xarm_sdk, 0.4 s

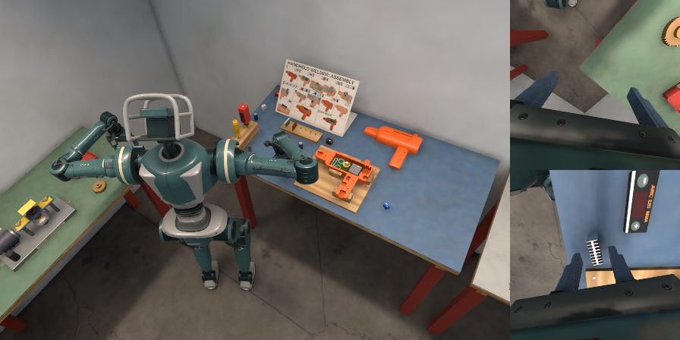R 214 -414 70, -1 0 -100, 95 -33 -1, 42. L 299 386 154, 1 0 -100, 1 100 0, 110. Base. Camera -830 -514 1471, 59 14 -80, 7 -99 -12
right.set_servo_cartesian([213.6, -414.1, 69.5, -179.3, 0.3, 71.0])
right.set_gripper_position(325)
left.set_servo_cartesian([299.3, 386.3, 154.2, -180.0, 0.5, 179.5])
left.set_gripper_position(850)
base.move(0.0, 0.0, 0.0)

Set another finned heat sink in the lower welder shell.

right.set_servo_cartesian([212.8, -414.6, 64.5, -179.8, 0.1, 70.3])
left.set_servo_cartesian([299.3, 386.4, 154.1, -179.9, 0.5, 179.5])
